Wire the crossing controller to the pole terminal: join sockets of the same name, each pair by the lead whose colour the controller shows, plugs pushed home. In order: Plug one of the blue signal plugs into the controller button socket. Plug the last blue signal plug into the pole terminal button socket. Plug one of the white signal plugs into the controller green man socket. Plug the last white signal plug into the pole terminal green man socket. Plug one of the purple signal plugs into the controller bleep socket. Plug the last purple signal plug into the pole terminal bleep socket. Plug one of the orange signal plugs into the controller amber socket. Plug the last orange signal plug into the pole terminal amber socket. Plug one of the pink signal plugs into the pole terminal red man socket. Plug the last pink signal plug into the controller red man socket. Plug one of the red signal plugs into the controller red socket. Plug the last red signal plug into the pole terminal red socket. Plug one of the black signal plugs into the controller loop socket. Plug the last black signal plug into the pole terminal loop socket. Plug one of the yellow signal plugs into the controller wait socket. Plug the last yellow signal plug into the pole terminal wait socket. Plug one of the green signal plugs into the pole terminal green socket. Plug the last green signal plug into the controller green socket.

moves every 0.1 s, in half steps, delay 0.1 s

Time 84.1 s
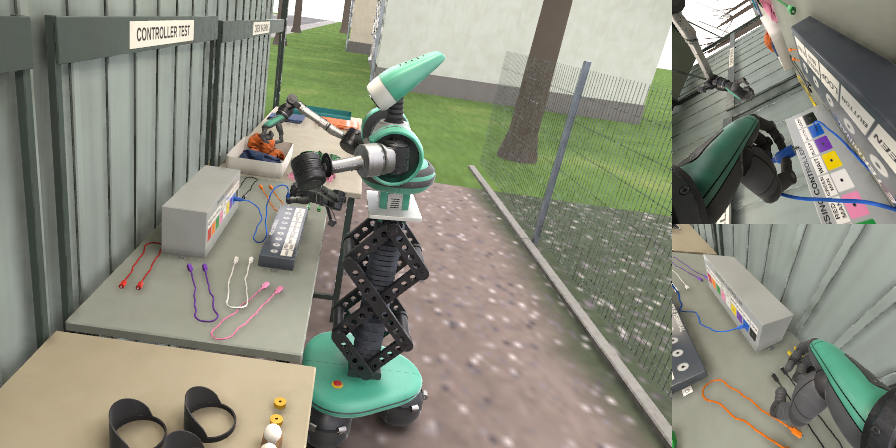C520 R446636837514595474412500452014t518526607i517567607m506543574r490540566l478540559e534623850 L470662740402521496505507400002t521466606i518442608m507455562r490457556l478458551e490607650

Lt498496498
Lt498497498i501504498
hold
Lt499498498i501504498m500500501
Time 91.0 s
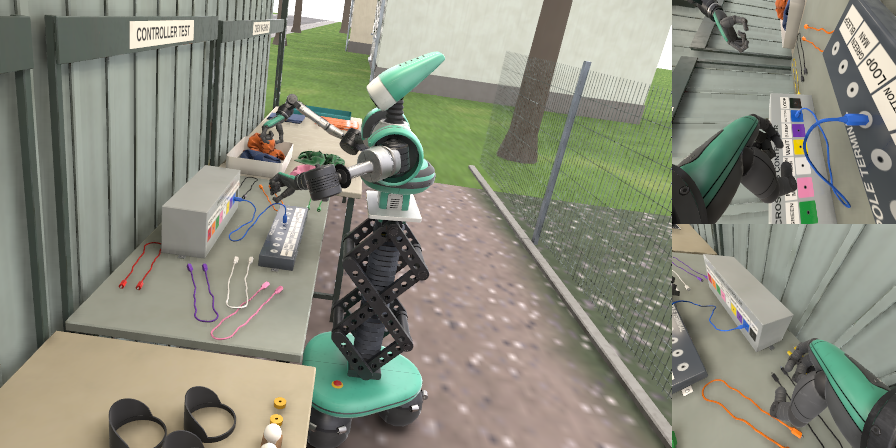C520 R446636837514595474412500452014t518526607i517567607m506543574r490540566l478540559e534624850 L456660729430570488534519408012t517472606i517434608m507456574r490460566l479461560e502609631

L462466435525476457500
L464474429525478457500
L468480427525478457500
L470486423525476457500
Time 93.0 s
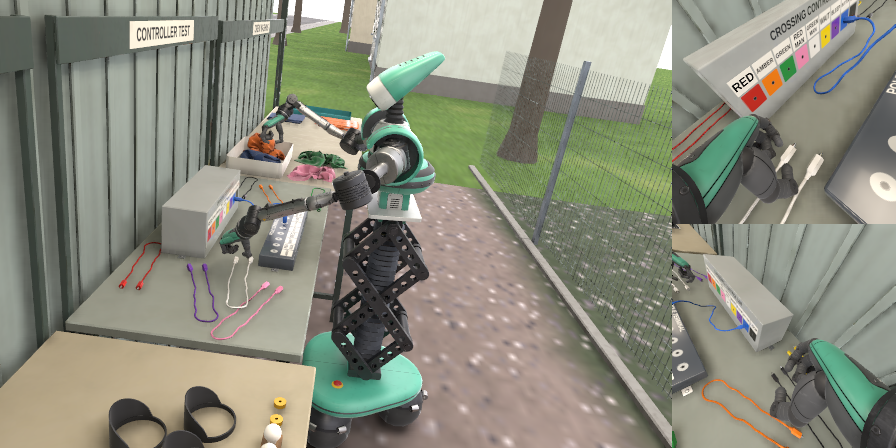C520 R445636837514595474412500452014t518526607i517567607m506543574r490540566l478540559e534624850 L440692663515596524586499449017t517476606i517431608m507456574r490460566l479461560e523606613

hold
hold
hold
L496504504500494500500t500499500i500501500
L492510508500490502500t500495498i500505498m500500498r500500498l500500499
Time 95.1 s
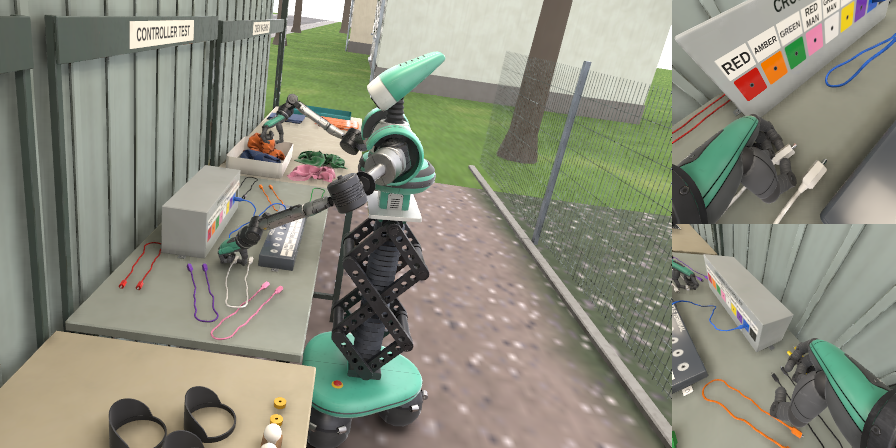C520 R446636837514595474412500452014t518526607i517567607m506543574r490540566l478540559e534624850 L437701665509596526592501461002t518467604i519443604m506456571r490460563l479461557e520610616

Lt502477488i504519490m500500497l500500498
Lm500500497r500500497l500500498
Li504520487m500500497l500500498
hold
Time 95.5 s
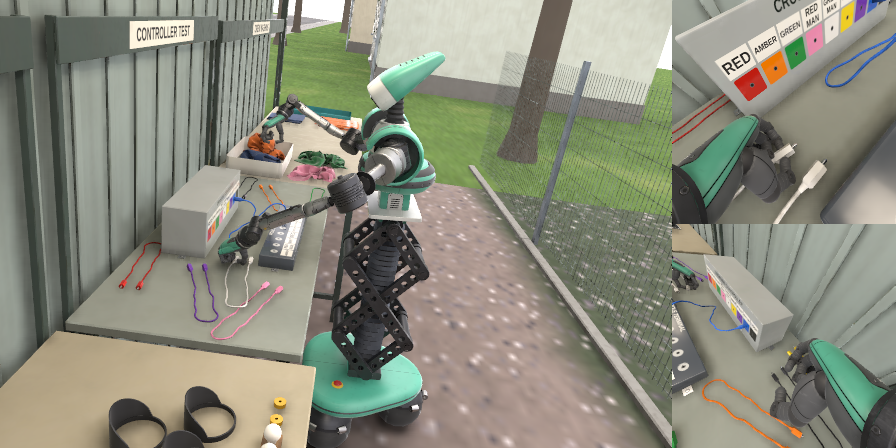C520 R446635837514595474412499452014t518526607i517567607m506543574r490540566l478540559e534624850 L437701665509596526592501461001t518465605i519442606m506456567r490460560l479460555e520610616

Lt503478486m500500497r500499498l500499498
hold
hold
L500492500m500499499r499499499l500499499
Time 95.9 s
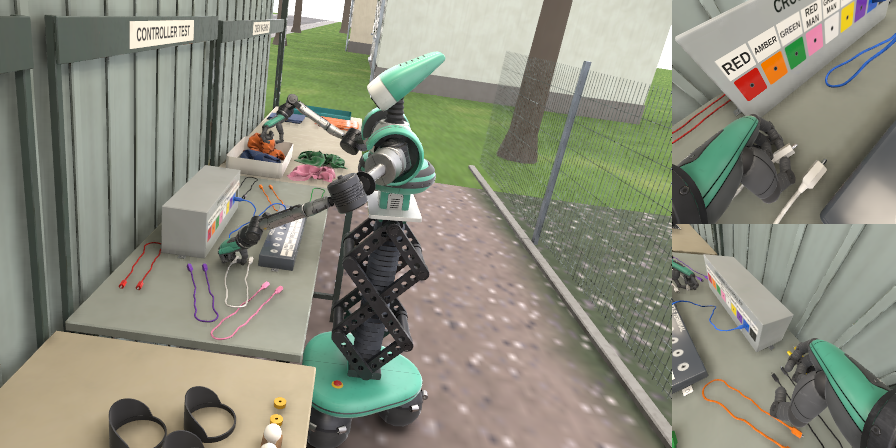C520 R446635837514595474412500452014t518526607i517567607m506543574r490540566l478540559e534624850 L437701665509596526592501461001t518465605i519442606m506456564r490459557l478459552e520610616

L502476500
L506444502t503480487i504520488m500499499r500499499l500499499e516462484
L514414506t502484490i503516491m500499499r500499498l500499499
L520392513t502488493i502512494m500499498l500499498
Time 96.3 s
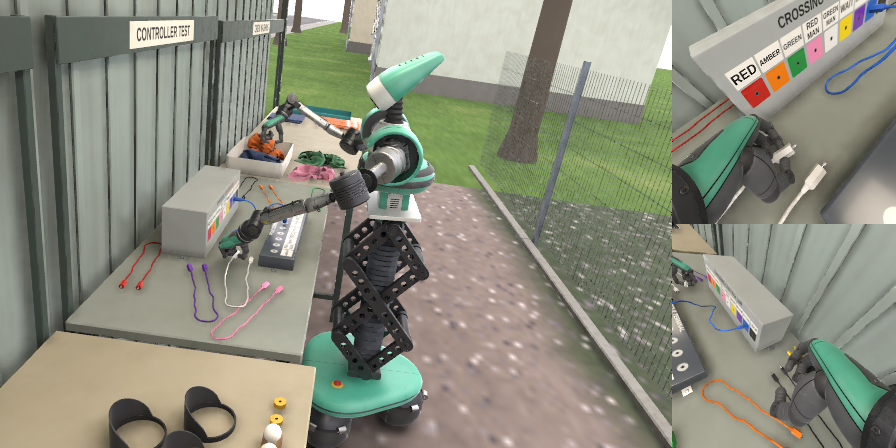C520 R445636837514595474412500452014t518526607i517567607m506543574r490540566l478540559e534624850 L437693665509596526592501461002t518465605i519442606m506455563r490458556l478458551e521606614

L527386523498500500500i503513494m500500499r500499499l500500499
L527388539t502485491i503515492r500499500
L524394555t503482488i504517489m500501501
L516406572500490498500t503480486i504519487l501500501
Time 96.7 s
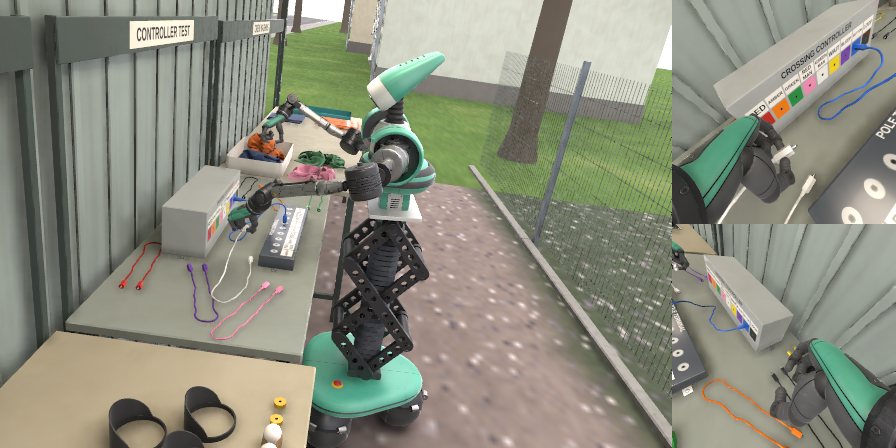C520 R446635837514595474412500452014t518526607i517567607m506543574r490540566l478540559e534624850 L443670672509596525592502461002t518465606i518442607m506455561r490457555l478458550e529598609

L510422582500478498500t504478485i505521486
L506444578500462496500
L504464566500450494500e462482517
L500478560500444496500e451486525
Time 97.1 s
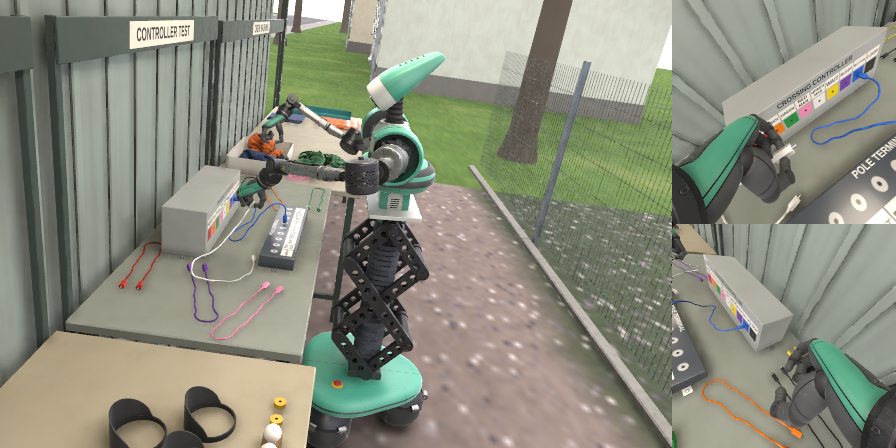C520 R446636837514595474412500452014t518526607i517567607m506543574r490540566l478540559e534624850 L445656687506596526598500479001t518465605i519442606m506455562r490457556l478458551e527594610

L498484558500444496500e441486532
L498492558502444496500
L496494558502442498500
L496496560500442498500
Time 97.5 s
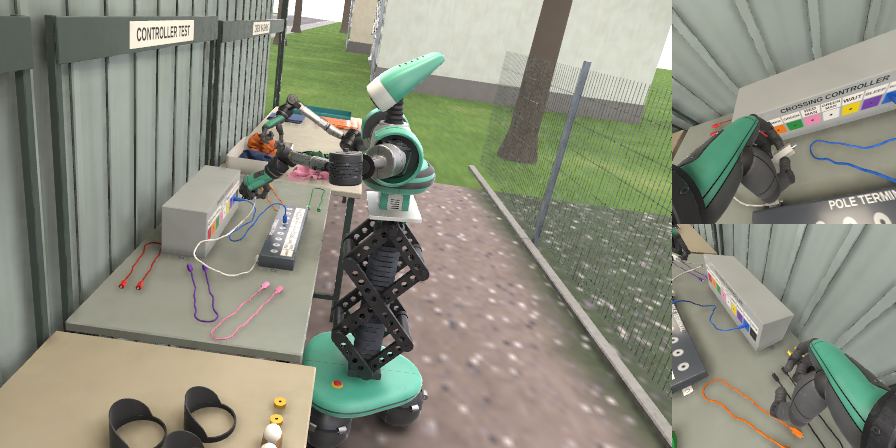C520 R446636837514595474412500452014t518526607i517567607m506543574r490540566l478540559e534624850 L444653699498596528598496519001t518465605i519442606m506455562r490457556l478458551e516592617

L498504558500444496500
L498512556500444494500
L496516554500444496500e431506590
L495522552500444496500e441508590
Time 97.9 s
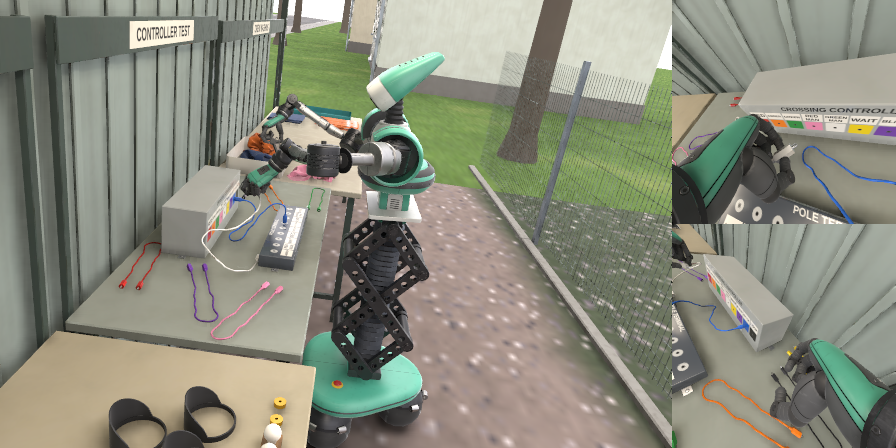C520 R446635837514596474412500452014t518526607i517567607m506543574r490540566l478540559e534624850 L443654711490596525583494556001t518465605i518442606m506455562r490457556l478458551e500592631

L495526548500444496500e449516593
L497532544500444494500t503481487i504519489e459524591
L497536540500444494500t503478485i505521487
L497538536500446496500t503480487i504519488
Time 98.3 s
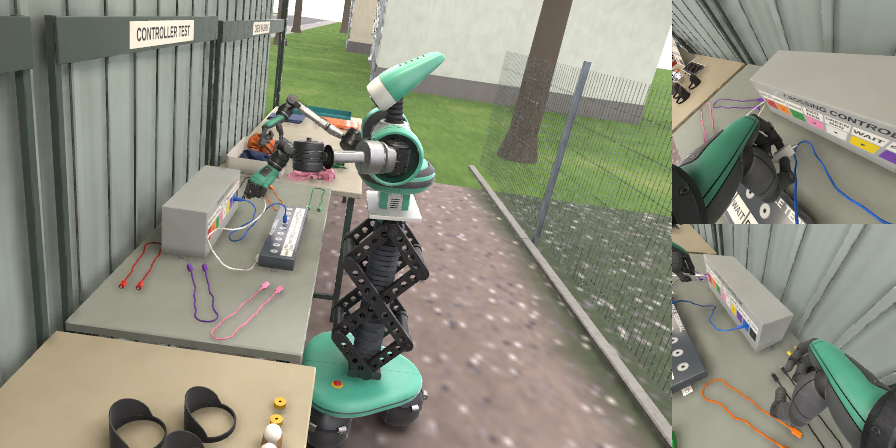C520 R446636837514595474412500452014t518526607i517567607m506543574r490540566l478540559e534624850 L442660721484597520554491584001t518465605i518442607m506455562r490457556l478458551e489595651

L497544532500446496500t503478485i505521486
L497552526500446496500t503480486i504520487
L497562520500446496500t503484490i503516491
L490572514500458498500t503482488i504518489e502542560
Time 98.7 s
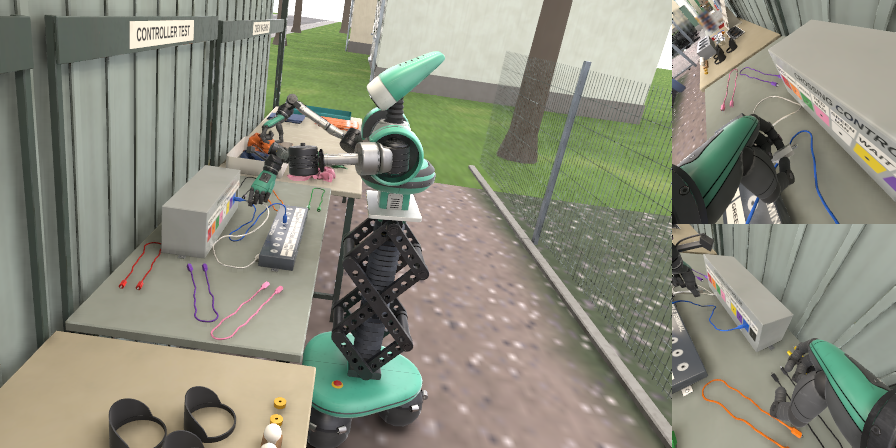C520 R446636837514595474412500452014t518526607i517567607m506543574r490540566l478540559e534623850 L441670727481597513517490598001t518465605i519442607m506455562r490457556l478458551e485604667

L482574509500472498500t504479486i504520487e505536550
L476554503500486500500t504478485i504521486e505524536
L474524501
L482506501
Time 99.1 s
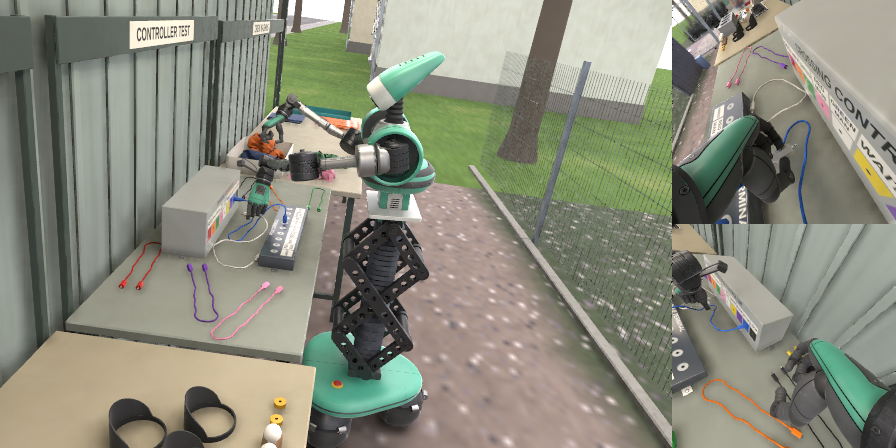C520 R445636837514595474412500452014t518526607i517567607m506543574r490540566l478540559e534624850 L437683729480597509498490600001t518465605i519442607m506455562r490457556l478458551e486612678

L494500500502500500500t503482488i504518490
Lt503486491i503514493m500499499r499499498l500500499
Lt502490494i502510495
Lt502491495i502509496r500499499
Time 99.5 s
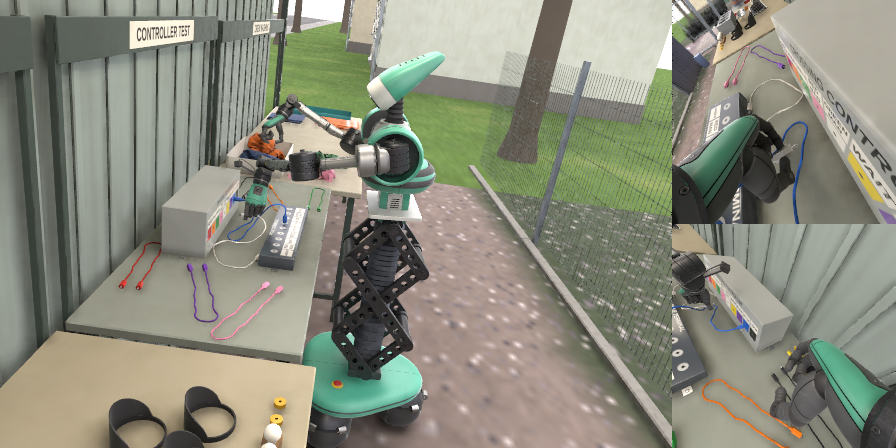C520 R446636837514595474412500452014t518526607i517567607m506543574r490540566l478540559e534624850 L435683729480597510498489599002t518465605i518441607m506454561r490456554l478458550e486612680

Lr500500501l500500501
hold
hold
L488500502498506500500i501510495m500501501
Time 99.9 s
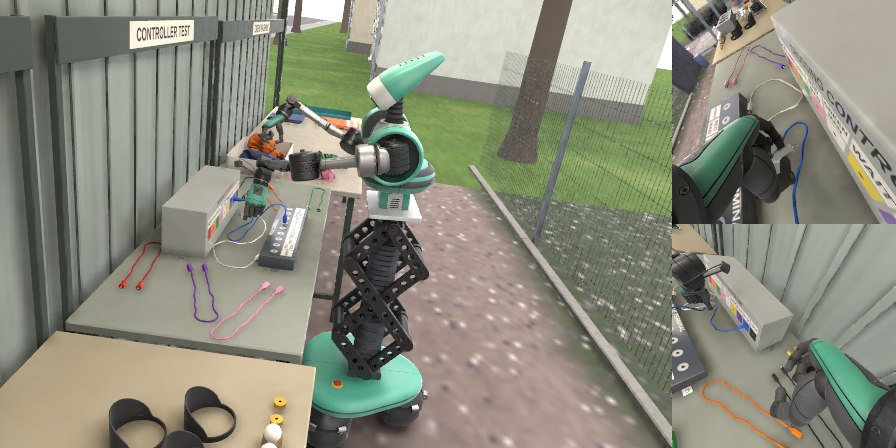C520 R446636837514595474412500452014t518526607i517567607m506543574r490540566l478540559e534624850 L435683729479597510498489599003t518465605i519441608m506454561r490456555l478458550e486612680

L474500505498512498500
L464500507498516498500
L460500507498516498500
L466500505498512498500
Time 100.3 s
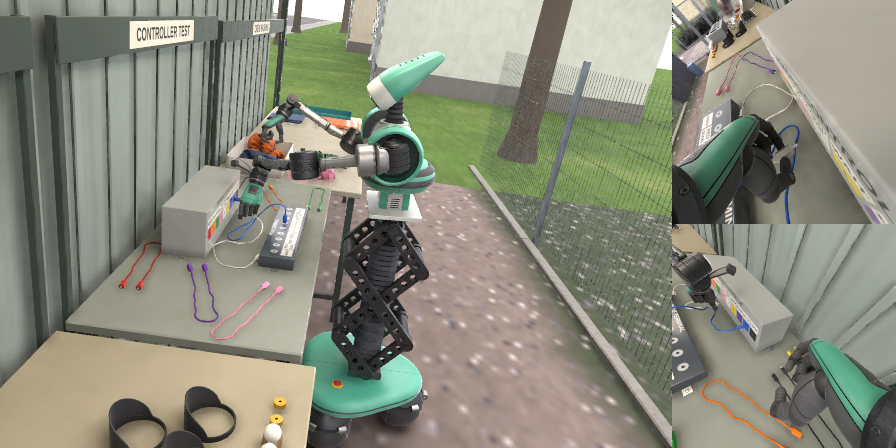C520 R446636837514595474412500452014t518526607i517567607m506543574r490540566l478540559e534624850 L429683730482598510508491599002t518466605i518441607m506455562r490456556l478458551e486611684

L476500501
L488500500
hold
hold
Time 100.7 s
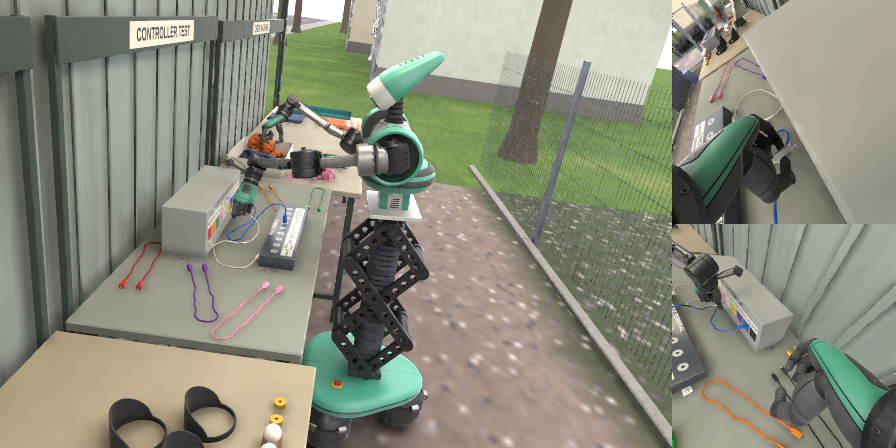C520 R446636837514595474412500452014t518526607i517567607m506543574r490540566l478540559e534624850 L426684730483598510510492599002t518466605i518441607m506455562r490456556l478458551e486611686

hold
L496498498
L490498498
L486498500502500498500
L484498500
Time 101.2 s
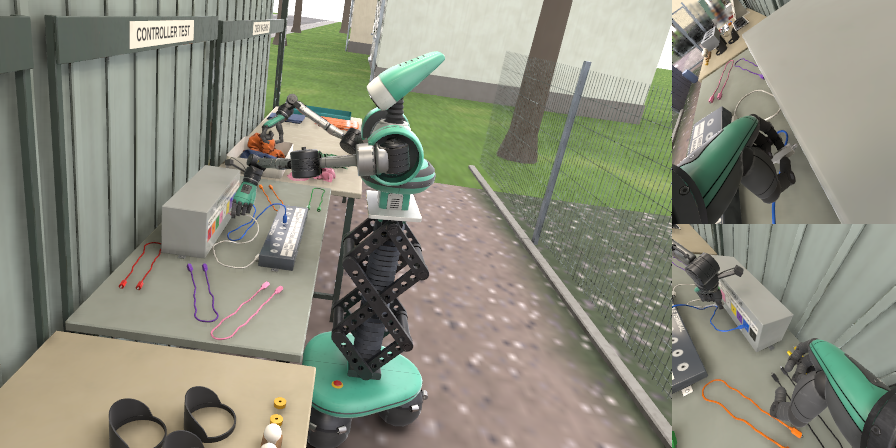C520 R446636837514595474412500452014t518526607i517567607m506543574r490540566l478540559e534624850 L425683730483598510510492599002t518466605i518441607m506455562r490456556l478458551e486611687

L486498500
L488498500
L490498502
L490498500e504510510
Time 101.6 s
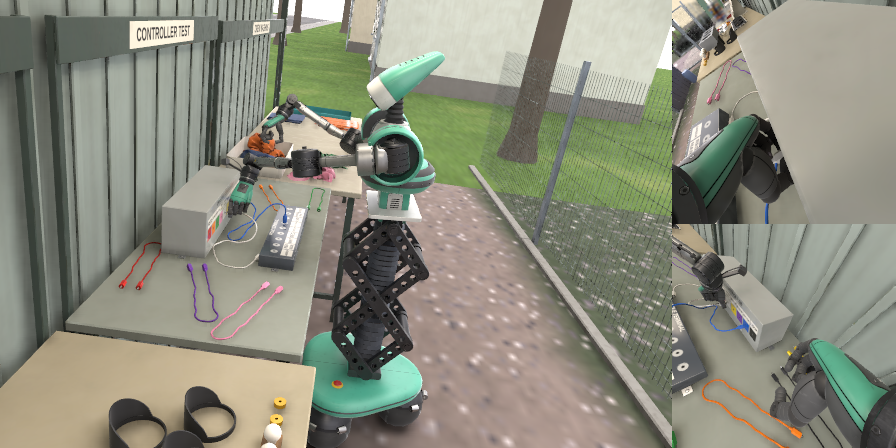C520 R446636837514595474412500452014t518526607i517567607m506543574r490540566l478540559e534624850 L421683730484598511510491599002t518466605i518441607m506455562r490456556l478458551e487612690

L488500500t502489494i502511494e504512510
L488500500t503487492i503514492e504510512
Lt503484491i503516491
Lt504482489i504518489
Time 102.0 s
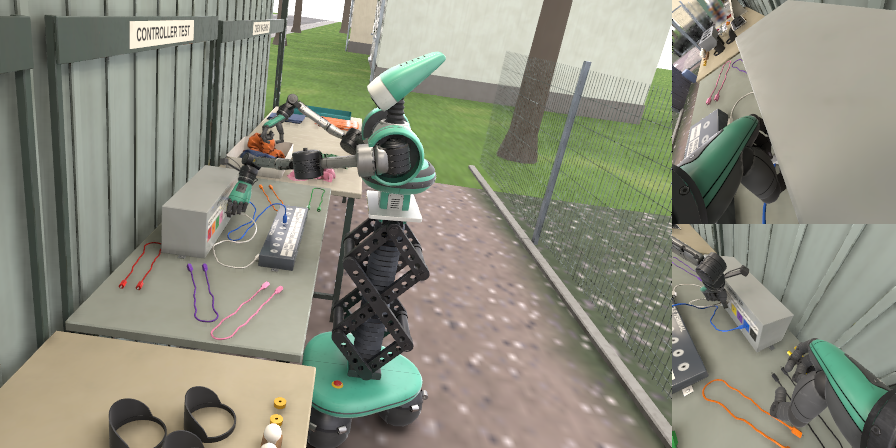C520 R446635837514595474412499452014t518526607i517567607m506543574r490540566l478540559e534624850 L421683730484598511510491599002t518465605i518441607m506455562r490456556l478458551e488613691

Lt504480488i505520487
L492500500500500500500t504478486i505522485
hold
L492500500
L488500502t504479487
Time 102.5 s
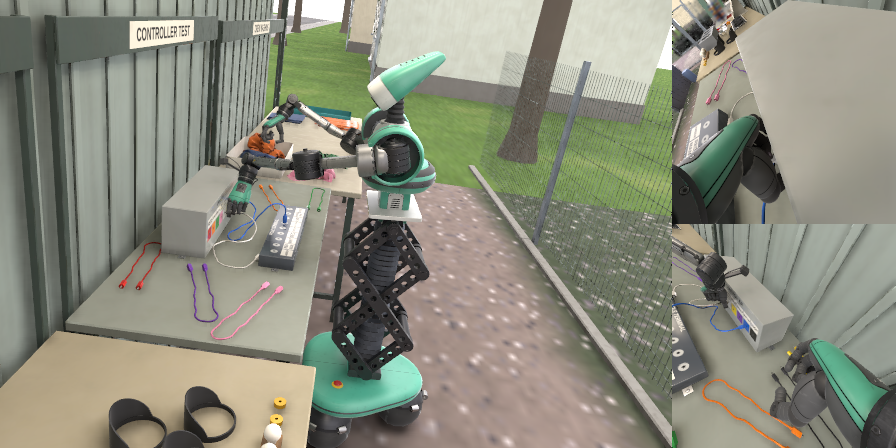C520 R446635837514596474412499452014t518526607i517567607m506543574r490540566l478540559e534623850 L421683730484598511510491599001t518464604i518441607m506455562r490456556l478458551e488614691

L484500502
L480498505
L476498505
L474498507
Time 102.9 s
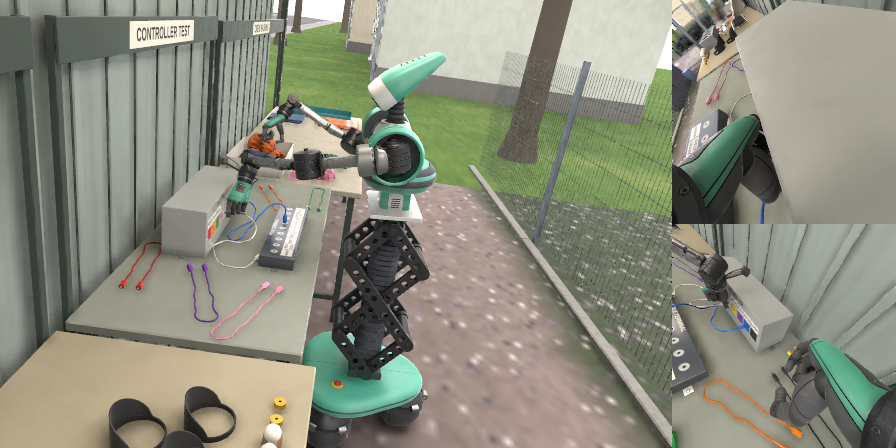C520 R446635837514596474412499452014t518526607i517567607m506543574r490540566l478540559e534623850 L420683731484598511509491599001t517464604i518441607m506455562r490456556l478458551e488614693

L472498507
hold
Lt504481488i506523482
L488498506
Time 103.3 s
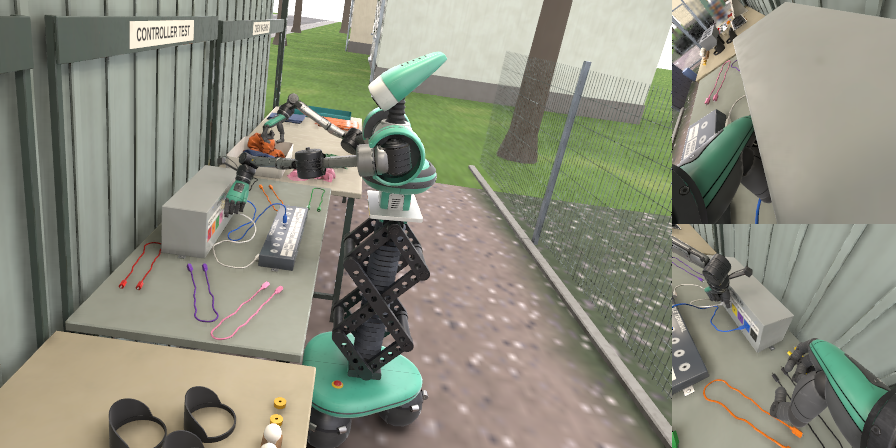C520 R446635837514596474412499452014t518526607i517567607m506543574r490540566l478540559e534623850 L418683731483598511509491599000t517462603i518440608m506455562r490456556l478458551e489614696

hold
Lt504483491i505522485
L496498504t502492496i502511494
L502498500t500501500i500501500
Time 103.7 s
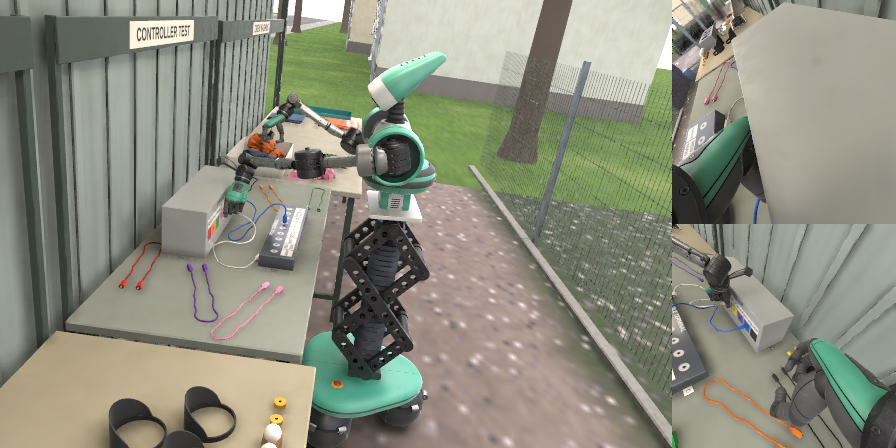C520 R446635837514596474412499452014t518526607i517567607m506543574r490540566l478540559e534623850 L417683731483598511509491599000t516462603i518440608m506455562r490456556l478458551e489614696

L504500498i500499500
L504500498t500502500
Lt500502500i500499499
Lt500504500i500498499
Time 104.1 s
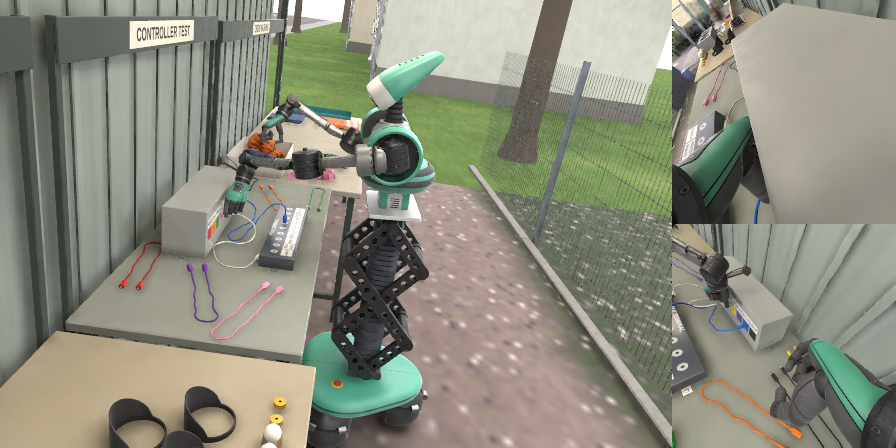C520 R445636837514595474412500452014t518526607i517567607m506543574r490540566l478540559e534623850 L418683731483598511510491599002t516464603i518437609m506455562r490456556l478458551e488614693

Lt500508503i499495499m500501505r500502504l500500503
Lt501507502i500496499m500501506r500503506l501502505
Lt501504502i500499499m500500506r500501504l501503506
Li500501500m500500506r501503504l501501503
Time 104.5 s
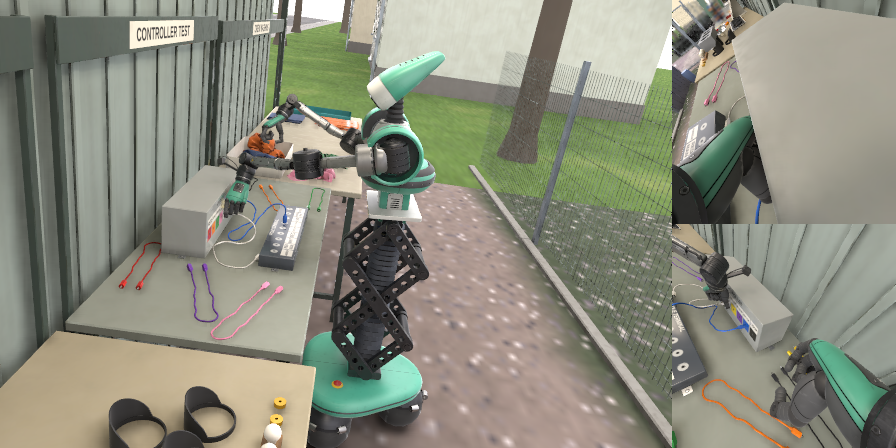C520 R446636837514595474412500452014t518526607i517567607m506543574r490540566l478540559e534623850 L418683730483598511510491599011t516471605i517433608m506456566r490458559l478458553e488614693

Lt501500501m500500506r500501505l501501504
L502490500t501496501i501505501
L506476500i501505500
L514452496t500496500i500505500
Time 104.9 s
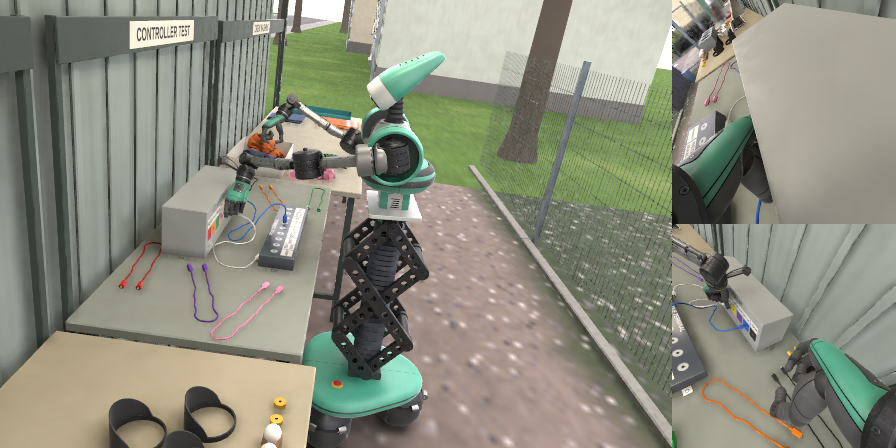C520 R446636837514595474412500452014t518526607i517567607m506543574r490540566l478540559e534623850 L418683730484598511510491599011t517472606i518435608m506456573r490460565l479461559e488613693

L524426491i500500499
L533408477500508502500t500498500e482458418
L543404459498520502500t500498500e487452394
L548414433498528502500t500497500e498454374
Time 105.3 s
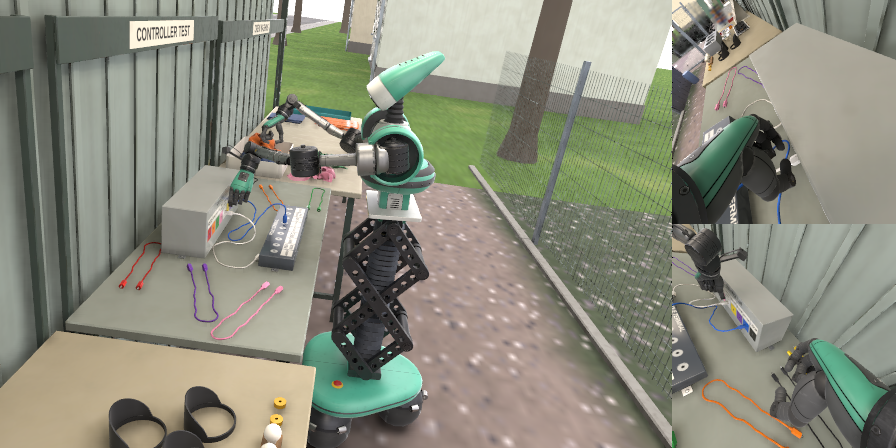C520 R446636837514595474412500452014t518526607i517567607m506543574r490540566l478540559e534624850 L423669729483598511512491599005t517467606i518437608m506456574r490460566l479461559e485608682

L548426413498530502500t500497500
L545446397496530502500t500497500
L541464389496530502500
L535486383496530500500e558480370
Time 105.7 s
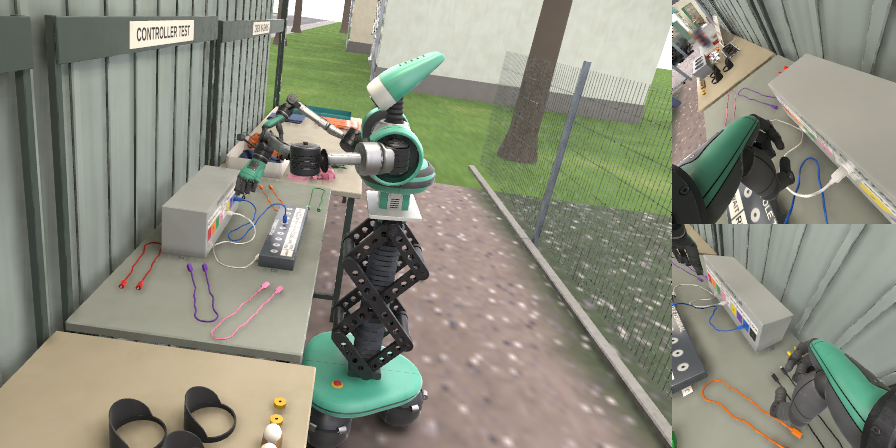C520 R446636837514595474412500452014t518526607i517567607m506543574r490540566l478540559e534624850 L434653709483598513535494594002t518464607i518437608m506456574r490460566l479461559e490599648

L531502379496530500500t500499500e573484376
L527522383496530502500e583496388
L525538387496530502500t500501500e591506399
L521558397496530502500t500499498i500504499e592510415
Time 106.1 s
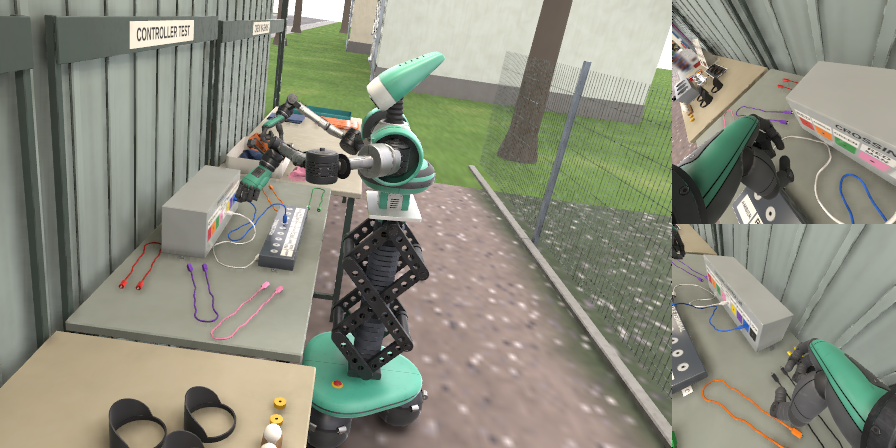C520 R446635837514595474412500452014t518526607i517567607m506543574r490540566l478540559e534623850 L440655685484598514554497584001t518463607i518437608m506456574r490460566l479461559e507597624

L517576407498530502500t500503500i499500500
L512592428498528502500t500498500i500504500
L509606448498524502500i500504501
L503608468498516502500
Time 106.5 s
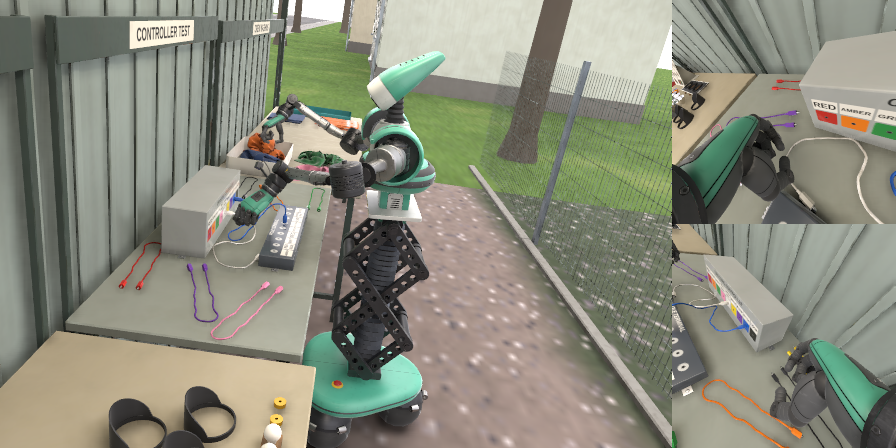C520 R446635837514595474412500452014t518526607i517567607m506543574r490540566l478540559e534623850 L443669669486598515569499572001t517464606i518438608m506456574r490460566l479461559e519600615

L502602484i501505500e492526508
L500580496t500499500i501505500
L500552502t500504500i501505500
L500526502t500499499i500503499
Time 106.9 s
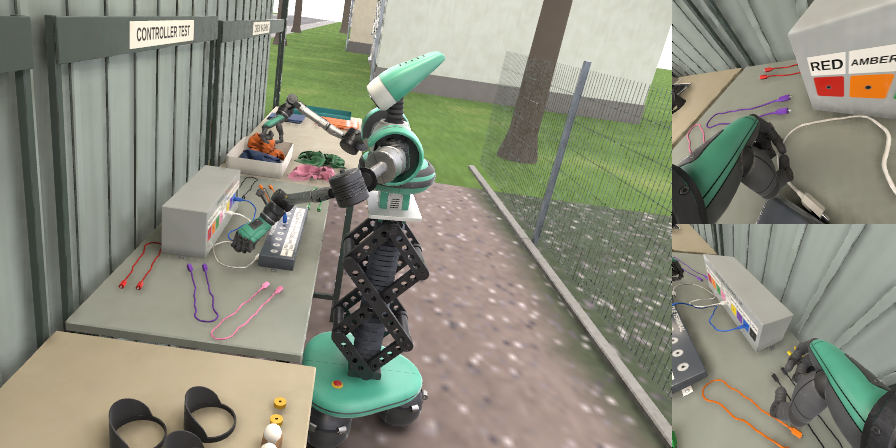C520 R446636837514595474412500452014t518526607i517567607m506543574r490540566l478540559e534624850 L443690664487598515574500567000t518461606i519445608m506456574r490460566l479461559e520606615

Lt502488493i502511492m500500498r500499498l500500498
Lt503478485i504518485m500500497r500500497
Lt504477483i505520484m500500497r500500497l501500497
Lt503481487i504516488m500500497r500500497l501499497
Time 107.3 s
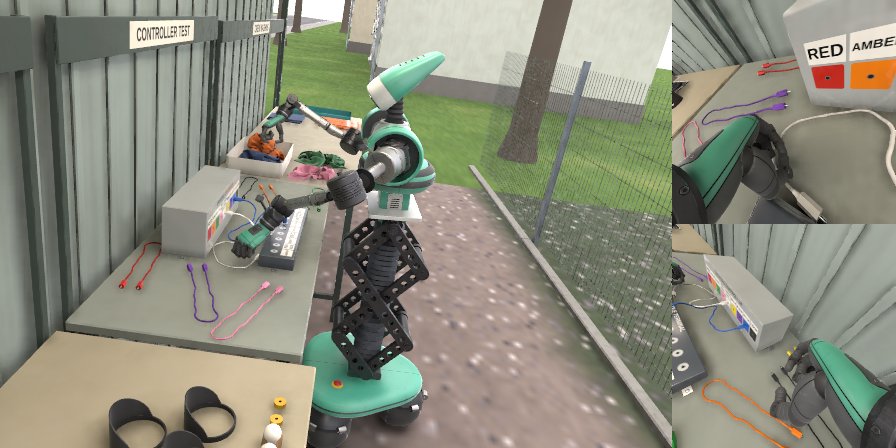C520 R446635837514595474412500452014t518526607i517567607m506543574r490540566l478540559e534624850 L444693664486598516574500567000t518459605i520449606m507456572r490460563l479461558e519607616

Lt502486490i503512491m500500497r500500497
Lt501490493i502509494m500500497r500500497l500500498
L500502500t501494496i501505497m500500497r500499497l500500498
L500506500t500500499i501500500m500500497l500500498
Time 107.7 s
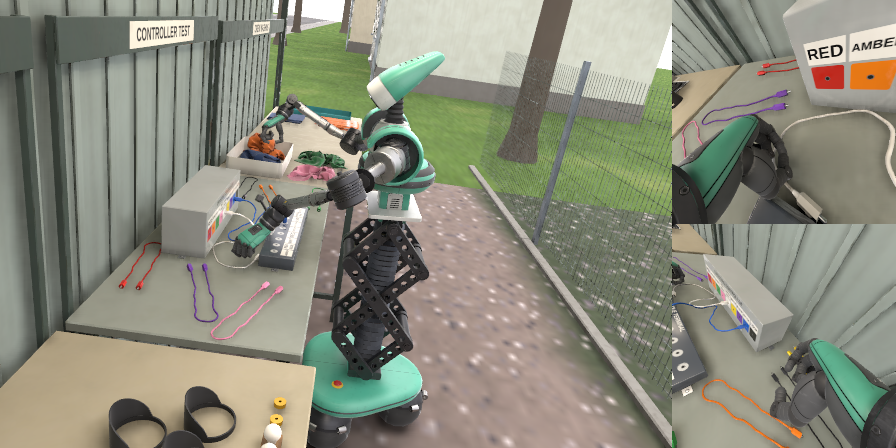C520 R446636837514595474412500452014t518526607i517567607m506543574r490540566l478540559e534624850 L443693664486598515574500567000t518459605i519449606m507456568r490460560l479460554e519607616

L500508500t500501500i500499501m500500497r500499497l500499498
L500510500500502502500m500499498r500499499
L500510500m499500500r500499500l500499500
L500510498t501493496i501506496m500500502r500500502l501500502
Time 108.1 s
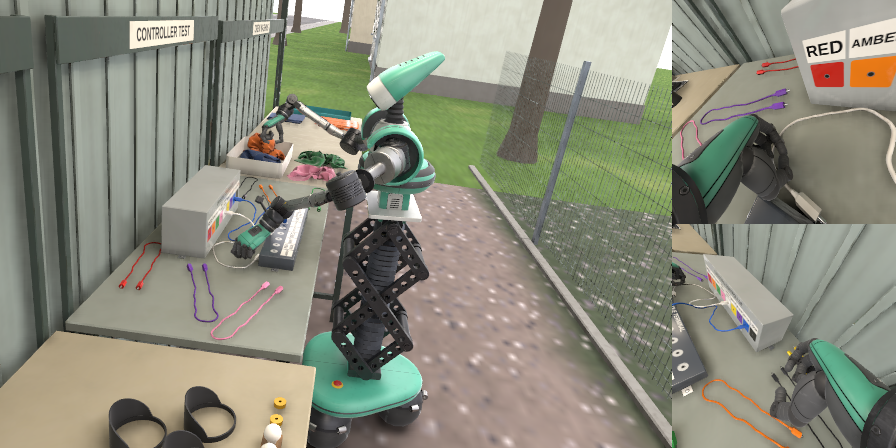C520 R446636837514595474412500452014t518526607i517567607m506543574r490540566l478540559e534624850 L443695664486598516574500567000t517460605i520448607m507456565r490459557l478459552e519608616

L502510498t503484489i504514489
L502510500t504478483i505519483m501500500r500499500l501500500
L500510500t503482487i504516487m500500497r500499497l500500498
L500510500t502487491i503511492
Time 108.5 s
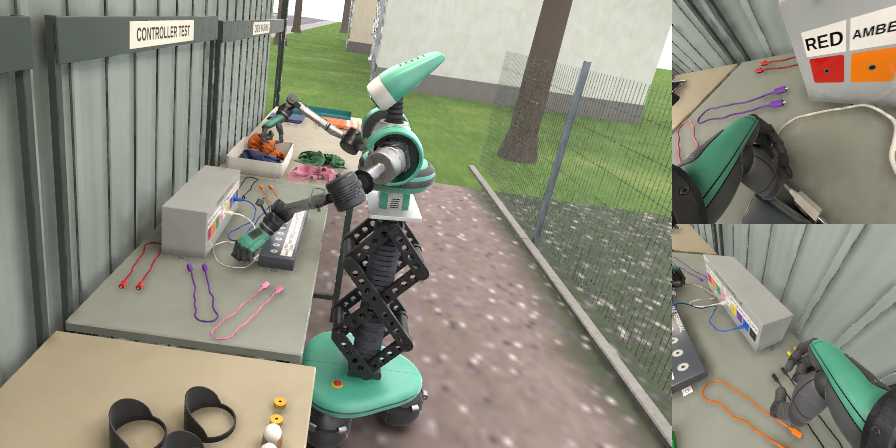C520 R446636837514595474412500452014t518526607i517567607m506543574r490540566l478540559e534624850 L443697664486598516575500566000t518459605i519449606m507456566r490458559l479459553e518609617

L500510500t501492494i502507495m500500497l500500498
L500510500t501497497i502502498m500500497r499499498l500499498
L500510500t500502500i500498501r499499498
L500510500t500502500i500497501m500499500r499499499
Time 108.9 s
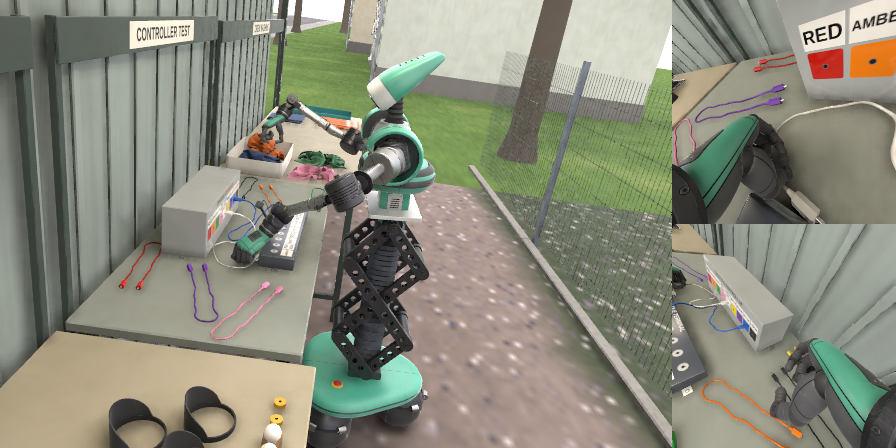C520 R446636837514595474412500452014t518526607i517567607m506543574r490540566l478540559e534624850 L443699664486598516575500566000t518459604i520449606m507456562r490457556l478458551e518610617

L500510500m500500503r500500502l500501502
L500508500t501495497i501505497m500500505r500501504l501501503
L500506500t502484490i503514490l501501503
L500498500t504478484i505520484m500500501r500500501l501500501
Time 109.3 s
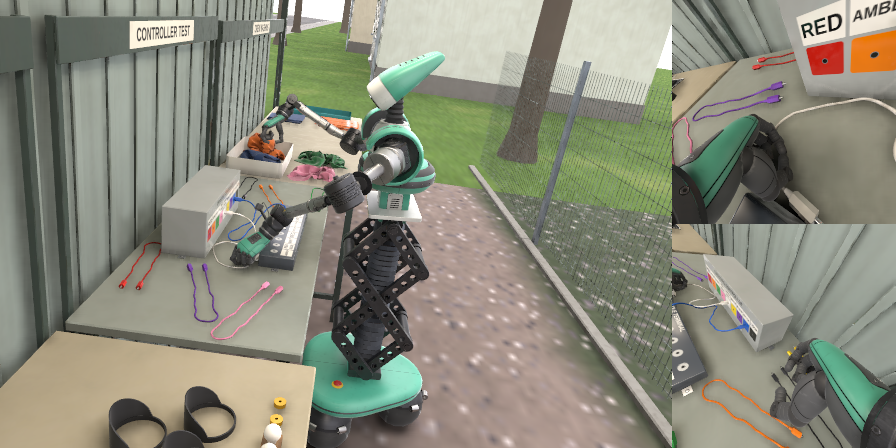C520 R446636837514595474412500452014t518526607i517567607m506543574r490540566l478540559e534624850 L443701664486598516575500566000t518460604i520447606m507456564r490458557l478459552e518610618

Lt504478484m500500498r500499499l500500499
Li505519486r500499498l500499498
Lt505478484i505520485r500499498
Lm500499499
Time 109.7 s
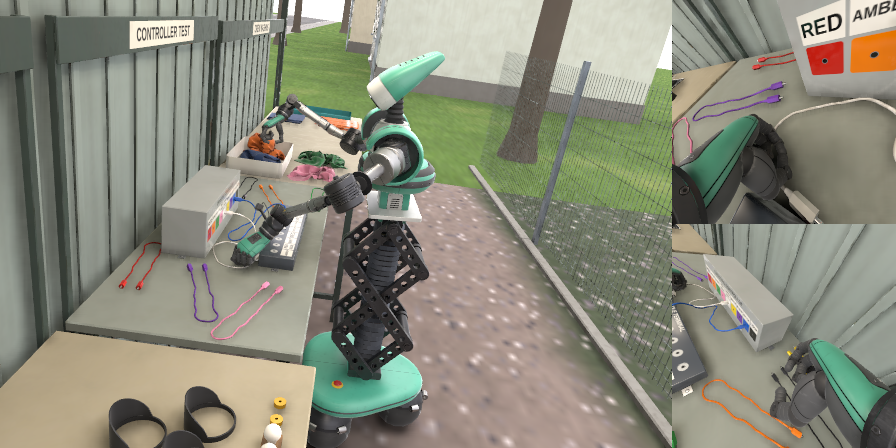C520 R446636837514595474412500452014t518526607i517567607m506543574r490540566l478540559e534624850 L443701664486598516575500566000t517459604i519449606m507456564r490457557l478459552e518610618

Lt505477483r500500499
L500500496t504479484i505519485m500499498r500500498l500500499
L498500488502502502500t503483487i504515488m500499497r500499498l500499498
L495498478t503487491i503512492r500499498
L495498472t502492494i502507495m500499497r500499498l500499498
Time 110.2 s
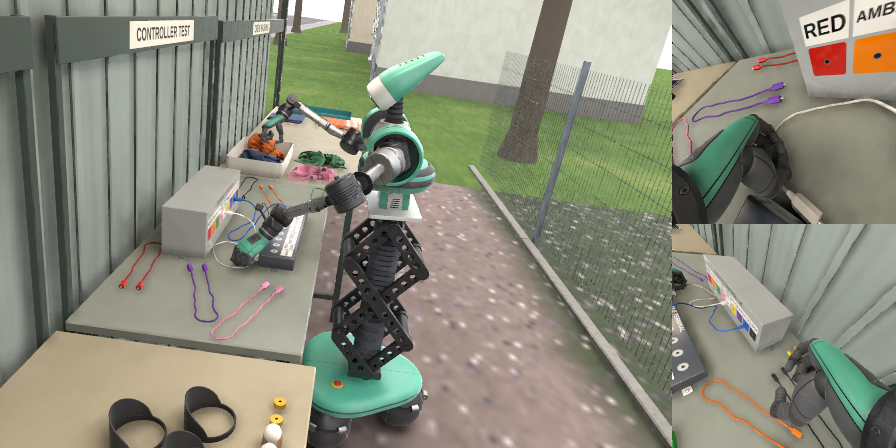C520 R446636837514595474412500452014t518526607i517567607m506543574r490540566l478540559e534624850 L443701663485598516575500566000t517458605i519449606m507454561r490456555l478458550e518610617

L493500468t501496497i501503498r499499498
L491500468t500502500i500498501l500499499
L491500468t501498499i501501500m500501503r500500502l501501502
L491500470t502491494i502508495m500502505r500501503l501502503
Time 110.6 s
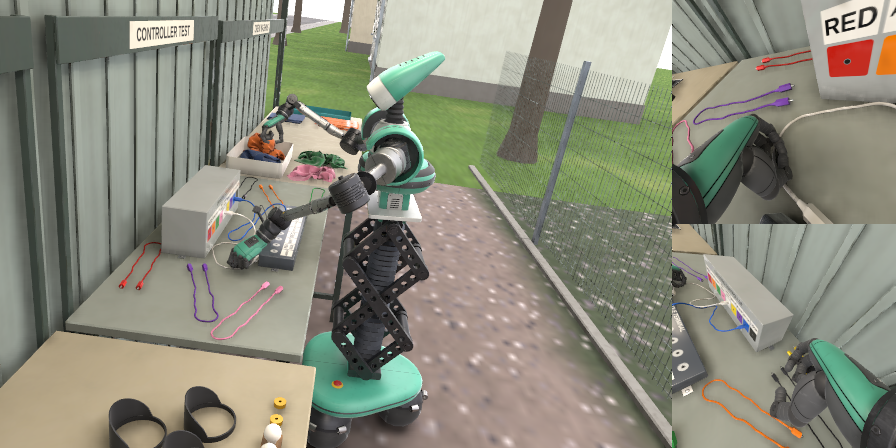C520 R446636837514595474412500452014t518526607i517567607m506543574r490540566l478540559e534624850 L441701656485597517575500566000t517460605i520448607m507454559r490456553l477457548e521609615

L493500470t502489494i502510494
L493500468m500500501
L493500466t502489494
L493500468
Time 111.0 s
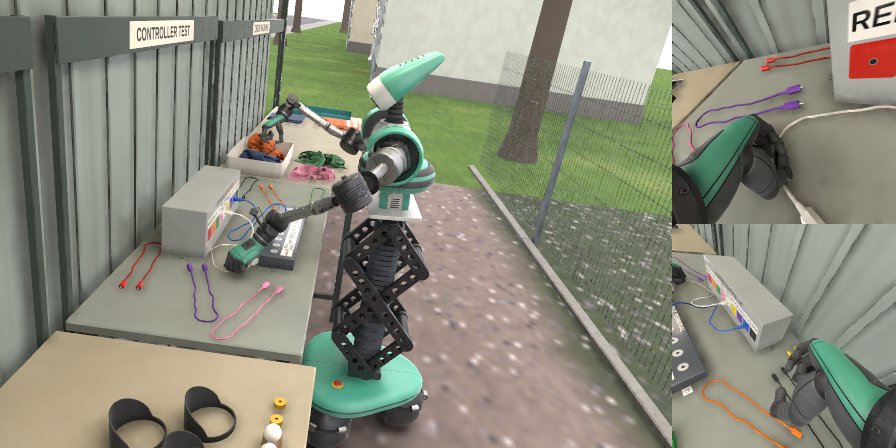C520 R446636837514595474412500452014t518526607i517567607m506543574r490540566l478540559e534624850 L440701650485597517575500566000t517459605i519449606m507455563r490457556l478459551e523609614

L493500470r500500499
L493500468t502487493i502511494
L493500468t503484491i503513492
L491500468t503482489i503515490
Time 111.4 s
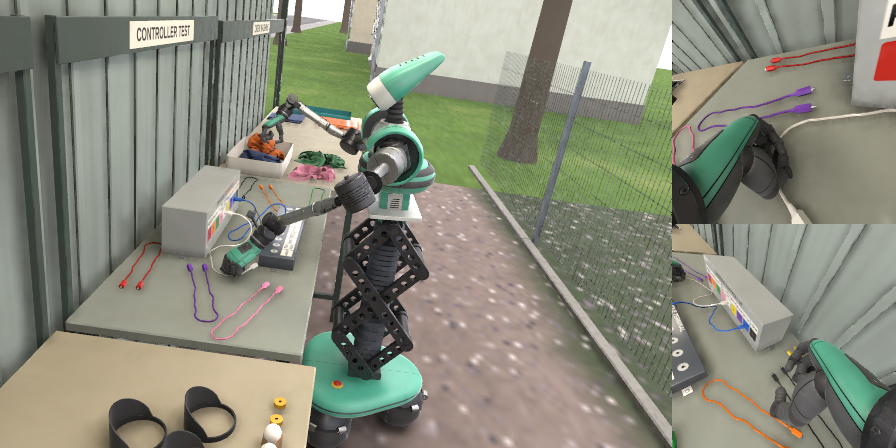C520 R446636837514595474412500452014t518526607i517567607m506543574r490540566l478540559e534624850 L438700643485597517575500566000t517459606i519449607m507455563r490457556l478459551e525608612

L491498470t504480486i504518487l500499500
L493492476t504478483i505520484
L498478484t504476481i505522482e506484494
L500458496t505475481
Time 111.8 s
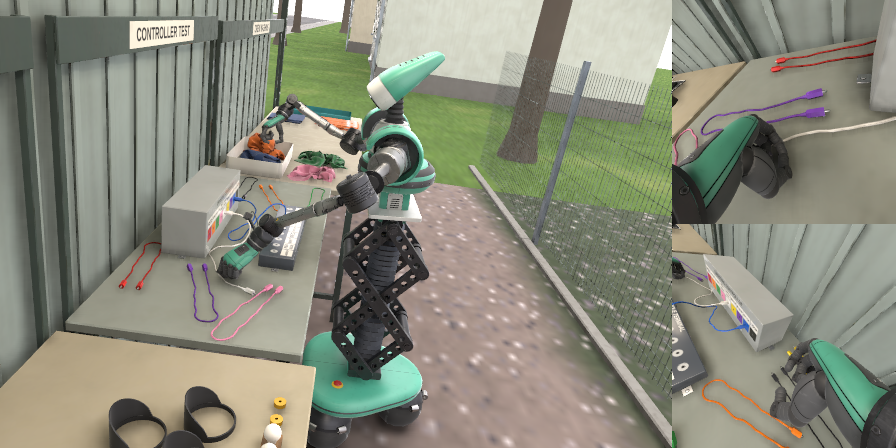C520 R446636837514595474412500452014t518526607i517567607m506543574r490540566l478540559e534624850 L437700638485597517575500566000t517458606i519449607m507455563r490457556l478458551e526607612

L500444504l501500500
L502438504t505475480i505522481
L502440502500500498500t505478482i505520483r500500501
L500440500t502490491i502508492m500501504r500501502l500501501
